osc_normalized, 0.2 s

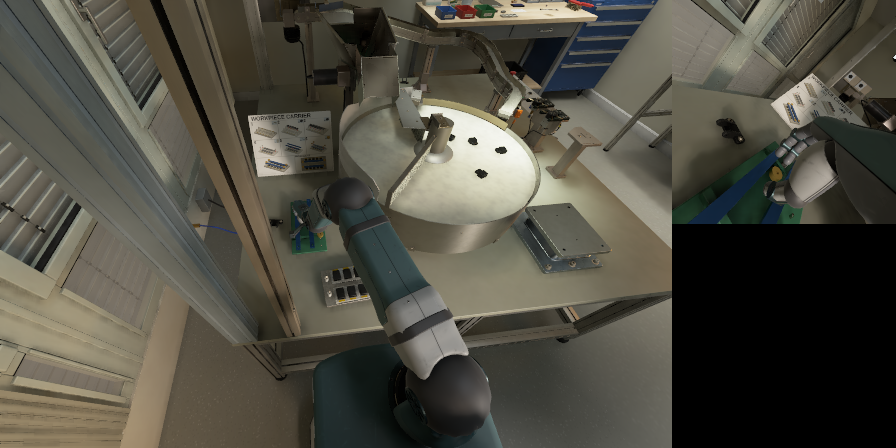R 723 252 71, 28 10 -95, 90 32 30, 36, tips 15 22 124, 24 72 125, 6 72 125. Base. Camera 15 167 919, 62 -5 -79, -8 -100 0

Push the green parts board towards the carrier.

[-0.004, 0.005, -0.045, 0.001, 0.003, 0.005, -0.04, -0.002, -0.068, 0.002, -0.002, 0.070, 0.001, 0.000, 0.069, 0.000, 0.000, 0.000, 0.000]
